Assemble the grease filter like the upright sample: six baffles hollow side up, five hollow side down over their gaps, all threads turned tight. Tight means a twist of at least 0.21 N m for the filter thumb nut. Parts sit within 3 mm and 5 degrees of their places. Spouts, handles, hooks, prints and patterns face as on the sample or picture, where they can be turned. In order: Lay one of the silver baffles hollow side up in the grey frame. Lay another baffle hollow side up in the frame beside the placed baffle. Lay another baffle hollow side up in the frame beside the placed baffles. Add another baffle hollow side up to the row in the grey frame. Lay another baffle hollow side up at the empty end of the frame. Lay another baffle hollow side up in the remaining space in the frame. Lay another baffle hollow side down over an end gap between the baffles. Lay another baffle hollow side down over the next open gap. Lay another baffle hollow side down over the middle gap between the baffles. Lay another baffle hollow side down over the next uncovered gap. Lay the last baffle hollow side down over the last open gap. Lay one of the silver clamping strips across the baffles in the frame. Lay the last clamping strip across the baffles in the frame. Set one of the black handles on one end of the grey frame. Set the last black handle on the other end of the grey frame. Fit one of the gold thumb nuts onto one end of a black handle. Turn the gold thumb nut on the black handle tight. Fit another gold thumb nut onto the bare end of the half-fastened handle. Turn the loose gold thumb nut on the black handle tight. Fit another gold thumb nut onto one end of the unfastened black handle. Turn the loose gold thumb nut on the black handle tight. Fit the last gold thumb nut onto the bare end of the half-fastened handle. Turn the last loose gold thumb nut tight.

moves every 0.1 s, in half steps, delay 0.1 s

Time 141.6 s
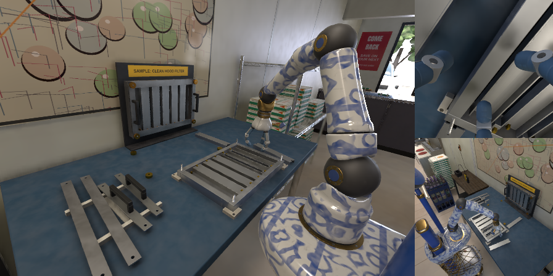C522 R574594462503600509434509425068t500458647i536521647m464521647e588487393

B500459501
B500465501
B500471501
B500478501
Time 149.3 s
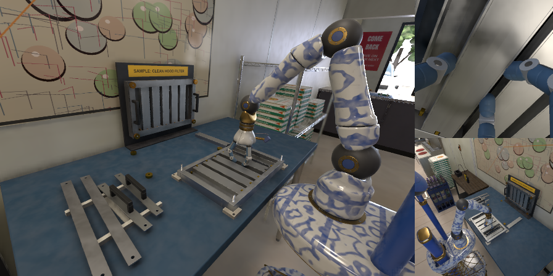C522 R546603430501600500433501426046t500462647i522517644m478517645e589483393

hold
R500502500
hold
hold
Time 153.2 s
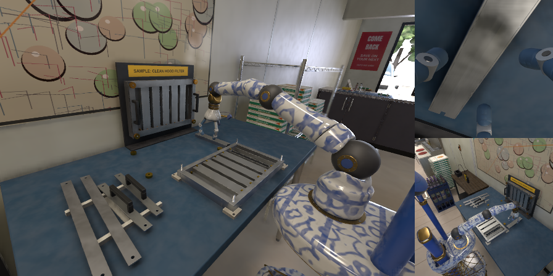C522 R513599497497600501437499423078t500452647i540523646m460524647e565532432

R502532501
R500526500t500503500i498499500m502498500
R500516500t500509500i493496500m507496500
R500508500t500512500i490494500m510494500
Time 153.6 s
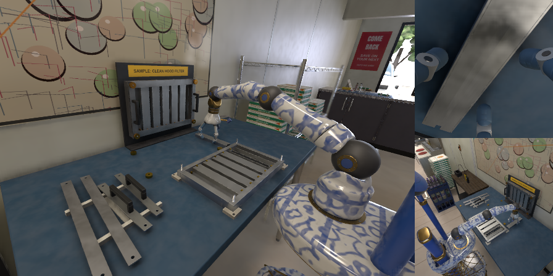C522 R513606497497600501437499422075t500454647i539523646m460523647e565534433

Rt500512500i490494500m510494500
Rt500501500i499500500m501499500
Rt500503499i497497499m503497499
Rt500508497i492494497m508494497
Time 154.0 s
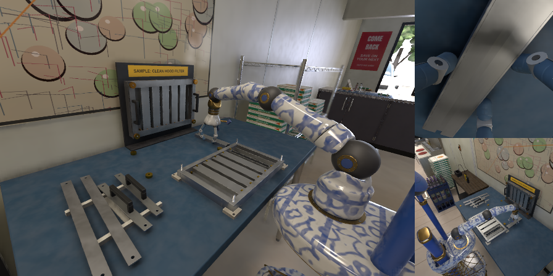C522 R513606497497600501437499422059t500462647i532520647m468519647e565534433

Rt500511496i489492496m511492496
Ri491493497
R500498500t500514496i492491497m509491497
Rt500515497i494491498m506492498
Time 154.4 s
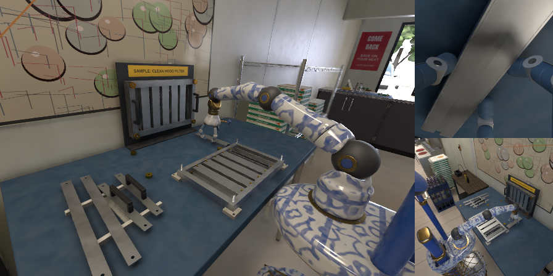C522 R513606497497600501437499422051t500463646i526518645m474518645e565534433

Rt500514497i495491498m505491498
R500496500
R500486500i496490498m503490498
R500474500
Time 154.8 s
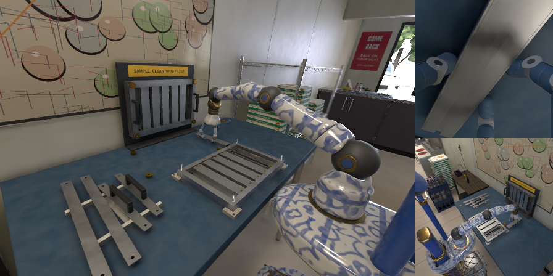C522 R513605497497600501437499422050t500463647i525517645m475517645e565533432

R501468498i497489498m503490498
R501470498
R501482498
R500494500i498490498m502490498
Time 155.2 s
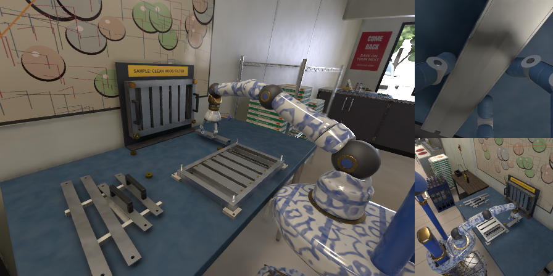C522 R514600497497600501437499422050t500462647i526517645m475517645e565532432

hold
hold
R504474493i499489498m501490498
R511446486
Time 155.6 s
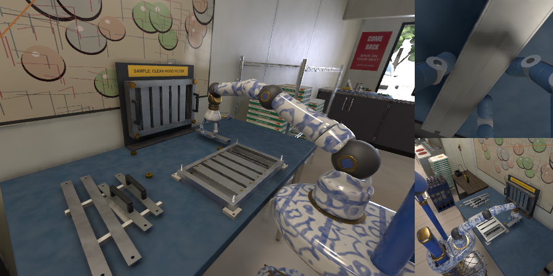C522 R514598496497600501437499422050t500462647i526516645m474516645e565530432

R523420472
R534406458498502499500
R547410438
R557424425498502496500
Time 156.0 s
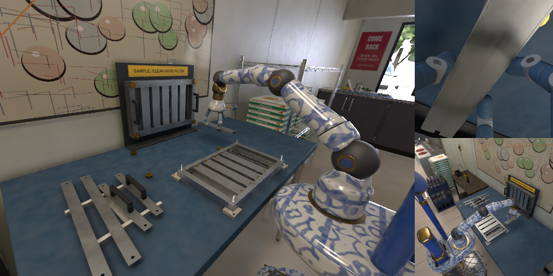C522 R522579485497600501437499423050t500461647i526516645m474516645e573511424

R567446414496502495500
R571466408496502495500
R576482404496504495500
R577494402496504495500
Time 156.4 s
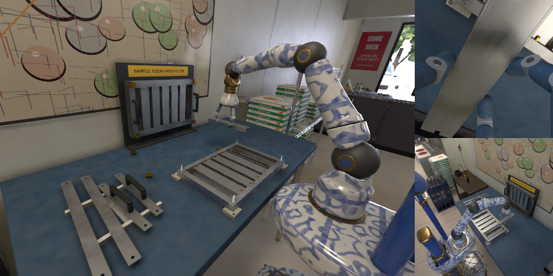C522 R535573468500600500435500424050t500461647i526516645m474516645e585491408

R575504405494502494500
R570512409494502494500
R561532420496502495500
R551550435496502495500
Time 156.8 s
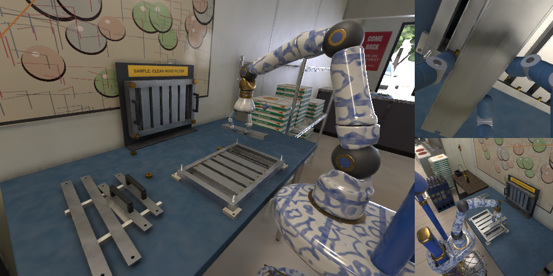C522 R550576449503600498434500425050t500461647i526516645m474516645e595482393

R537566453496502495500
R524572470
R512568484i499490498m500490499
R504554493
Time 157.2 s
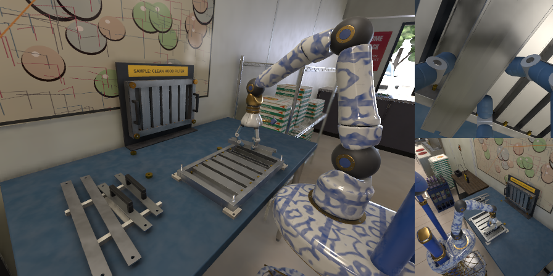C522 R555591442505600496433500426050t500461647i526516645m474516645e595482393

R502530497
hold
hold
hold
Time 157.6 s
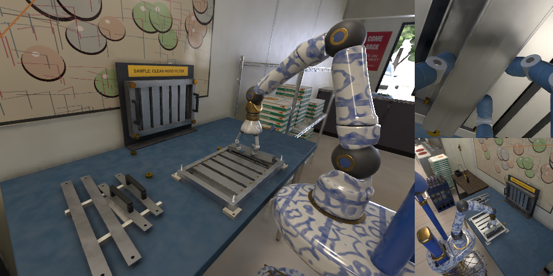C522 R556595441505600496433500426050t500461647i526516645m474516645e594483395

R500500500503500502500
R503502499506500506500
hold
hold
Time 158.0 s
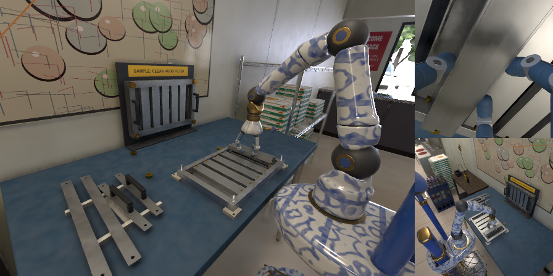C522 R556595441502600499433501426050t500461647i526516645m474516645e595482393

R500500500
hold
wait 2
R500504500
R500510500
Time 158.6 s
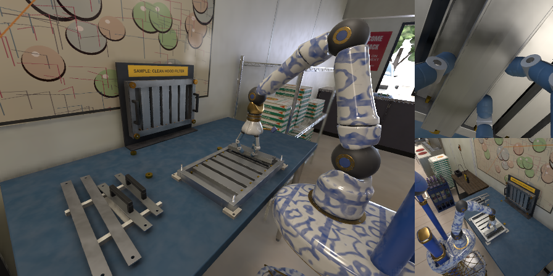C522 R556595441502600499433501426050t500461647i526516645m474516645e595482394

R500512500
R500510500
R499506502
R496506502
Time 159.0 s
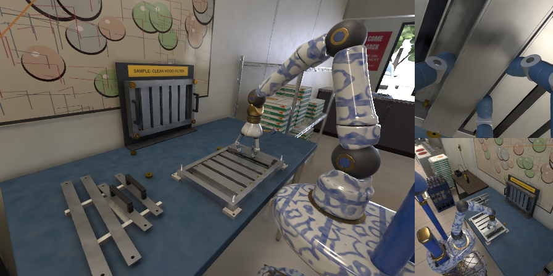C522 R556598441502600499433501426050t500461647i526516645m474516645e594483395

R496508502502500501500
R500510500503500502500
R501512498504500505500
R501514498504500505500
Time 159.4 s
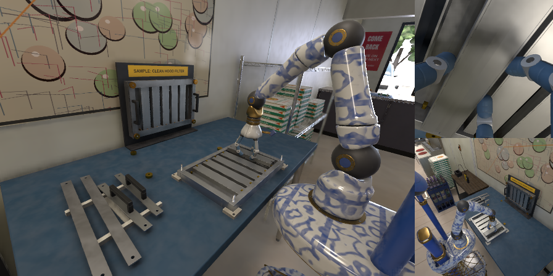C522 R555600441501600500433501426050t500461647i526516645m474516646e594483395

R503512499504500505500
R503510499i491494497m508494497
R500510500
R500512500
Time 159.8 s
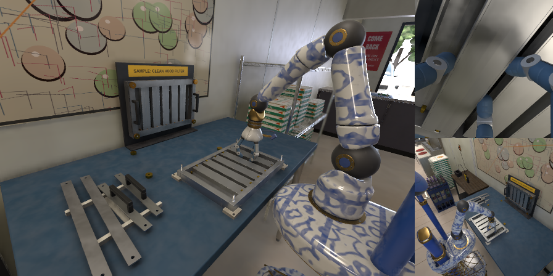C522 R556603441498600503433501426049t500462647i524517645m476517645e594483396

R501508498i494492497m506492497
hold
Ri496491498
Ri495493497m506493497
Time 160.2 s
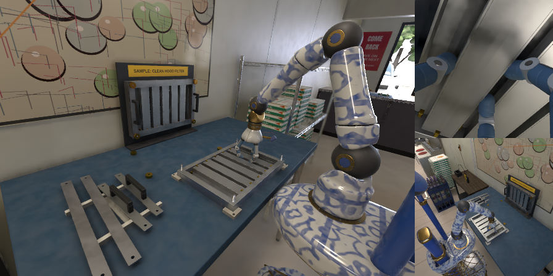C522 R556604441498600502433501426047t500462647i523517645m477517645e593484396

Rt500510497i496495498m504495498
Rt500504499i499498499m501498499
Rt500499500i501500500m499500500
R499498502t500499500i501501500m498501500
R501496503t500499500i502501500m497501500
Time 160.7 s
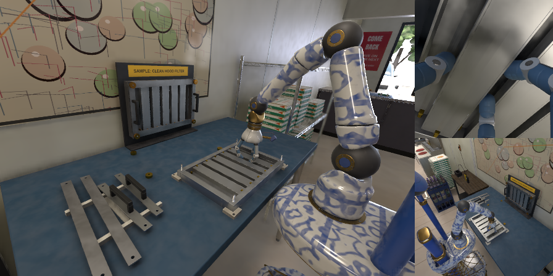C522 R556604441498600502433501426050t500460647i523517644m477518645e593484396

R502492501t500499500i503502501
R502488501t500495500i508504501m493503501
R500480500i511504502m491503502
R500472500t500498499i509502501m491502501
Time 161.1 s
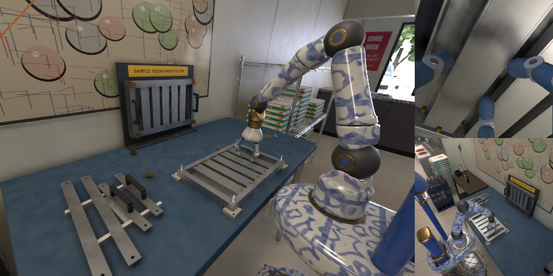C522 R556601441498600502433501426062t500456647i530521646m470520646e594483395

R500464500t500502500i506500501m494501501
R500460500
R500472500
Rm499500500
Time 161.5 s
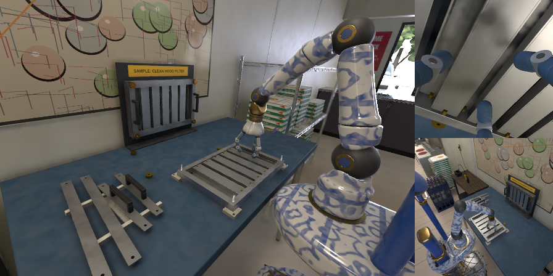C522 R556594441498600503433501426067t500458647i536521646m465521646e597481391

hold
Rm499500500
hold
B500505500
B500514499
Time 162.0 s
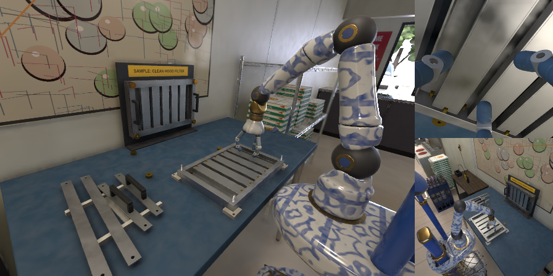C522 R556594441498600502433500426067t500458647i536521647m464521646e596481390

B500525499
B500534499
B501541498
B501545498
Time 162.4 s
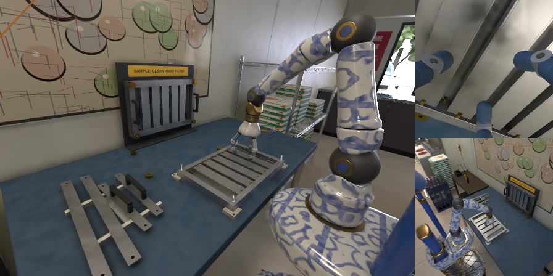C522 R547594431498600502433501426067t500458647i536521647m464521646e588481380

B500548498
B500549498
B501548497
B501544498
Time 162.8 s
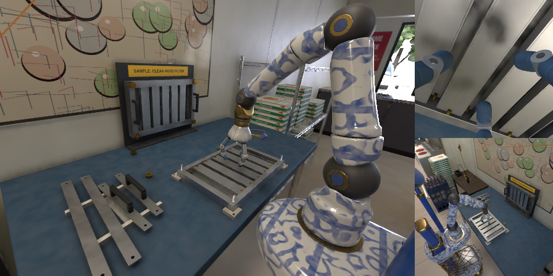C522 R534594416498600503432501426067t500458647i536521647m464521646e574481365

B500539498
B500531499
B500522499
B500512499
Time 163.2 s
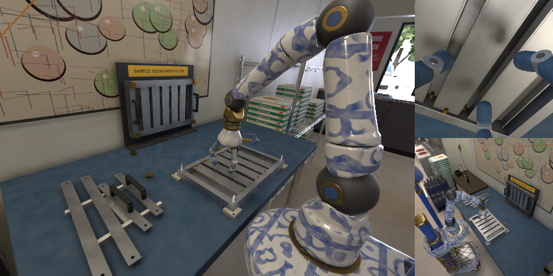C522 R525594406498600503432501427067t500458647i536521647m464521646e565481355

hold
hold
hold
hold
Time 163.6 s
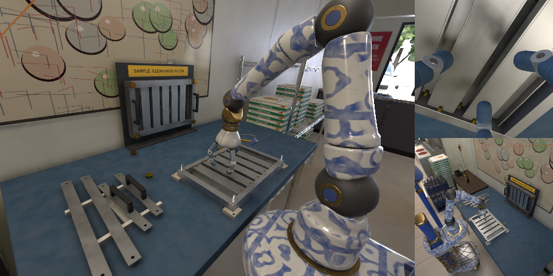C522 R524594406498600503432501427067t500458647i536521647m464521646e565481354

R490476494t500503500i498499500m502498500
R476454485
R444460465t500506499i493496499m507496499
R413480446498502499500t500503500i497498500m503498500
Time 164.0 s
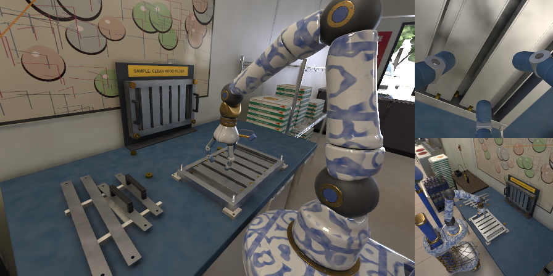C522 R518588402498600503432501427061t500461647i533519646m466519646e565480351

R395494438t500505499i495497499m505497499
R393500434497502501500t500500501i501500500m499500500
R396502433497502501500t500499500
R393500434i502501501m498501501
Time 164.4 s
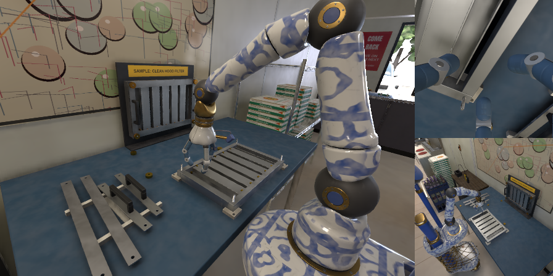C522 R496587388499600501430500428056t500464647i531518646m469518646e556482352

R391500433499502502500
R393500434499504502500
R393502434
R393502434499502502500
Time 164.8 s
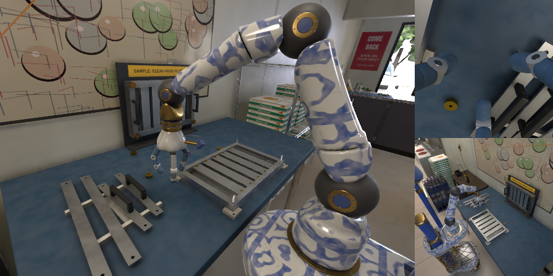C522 R472587374499600501429500429058t500463647i532518647m468518647e542488354

R393500434499502502500
R393500434499502502500
R393502434499502502500
R392502436499502502500
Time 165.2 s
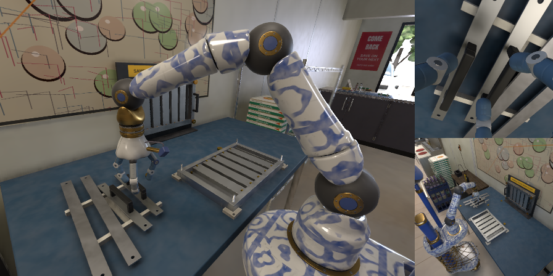C522 R449587360500600500428500431058t500463647i532518647m468518647e525499352

R393500437499502502500
R395504438499502502500
R408524443
R425544454
